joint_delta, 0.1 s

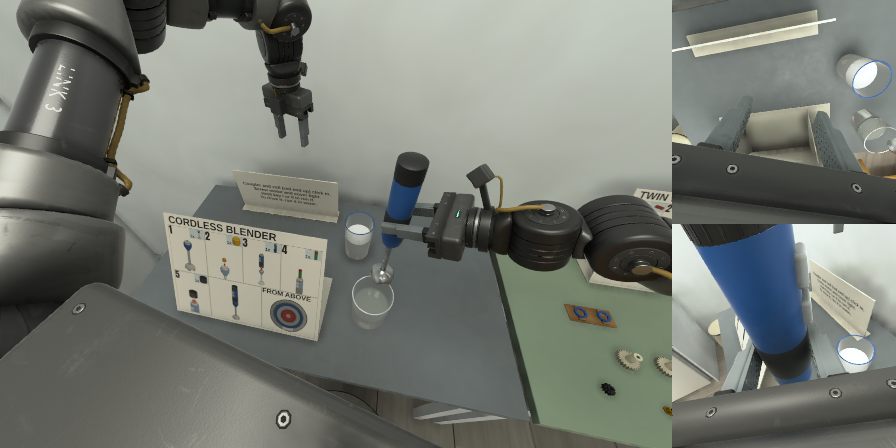R joints 74 35 -76 127 -32 -11 -94, 440 43 384, 12 93 -35, 99 -13 0, 44. L joints 121 25 -135 69 -71 37 -62, 626 352 373, 0 0 -100, -20 -98 0, 64. Torso joints 915. Base. Head 22 50. Camera 121 29 727, 60 24 -77, 37 -93 0

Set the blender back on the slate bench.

R484503501399509583432490 L500500500501500500500500 B500500500 E500500
